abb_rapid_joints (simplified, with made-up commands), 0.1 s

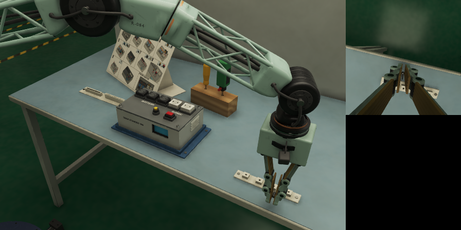R joints 65 72 47 0 61 108, 475 -968 53, 1 0 -100, -11 99 0, 8. Torso joints 187. Base. Camera -196 -1096 759, 68 47 -56, 56 -83 -2
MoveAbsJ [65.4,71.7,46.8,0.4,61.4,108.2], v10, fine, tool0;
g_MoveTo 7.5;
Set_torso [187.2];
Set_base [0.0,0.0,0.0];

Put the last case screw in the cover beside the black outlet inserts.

MoveAbsJ [64.9,69.4,49.2,0.2,61.9,98.8], v200, fine, tool0;
g_MoveTo 5.5;
